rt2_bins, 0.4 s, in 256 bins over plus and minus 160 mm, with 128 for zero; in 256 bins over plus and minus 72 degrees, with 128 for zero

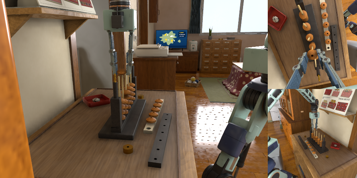R 496 -280 208, 0 0 -100, -74 67 0, 32. Base. Camera 846 346 339, -51 -81 -27, -84 54 -2

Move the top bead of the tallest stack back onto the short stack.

0 128 128 81 128 128 128 206 128 128 128
